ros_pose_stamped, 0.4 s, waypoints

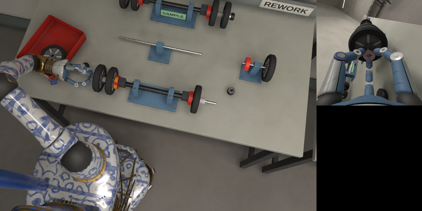R 413 77 84, -3 -100 -7, 1 7 -100, 25, tips 0 -21 147, 18 11 146, -18 10 146. Base. Camera -40 -314 1293, 30 6 -95, 19 -98 0
pose: {position: {x: 0.4134, y: 0.0773, z: 0.0840}, orientation: {x: -0.015, y: -0.731, z: 0.682, w: 0.009}}
gripper: {position: 0.0255}
thumb: {thumb_x: 0.0000, thumb_y: -0.0206, thumb_z: 0.1468}
index: {index_x: 0.0177, index_y: 0.0107, index_z: 0.1465}
middle: {middle_x: -0.0181, middle_y: 0.0104, middle_z: 0.1464}
base: {forward: 0.0000, left: 0.0000, turn_left: 0.000}

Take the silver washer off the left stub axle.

pose: {position: {x: 0.4237, y: 0.0929, z: 0.0808}, orientation: {x: -0.015, y: -0.810, z: 0.586, w: 0.009}}
gripper: {position: 0.0106}
thumb: {thumb_x: 0.0000, thumb_y: -0.0165, thumb_z: 0.1454}
index: {index_x: 0.0147, index_y: 0.0068, index_z: 0.1444}
middle: {middle_x: -0.0146, middle_y: 0.0079, middle_z: 0.1448}
base: {forward: 0.0006, left: -0.0004, turn_left: 0.000}
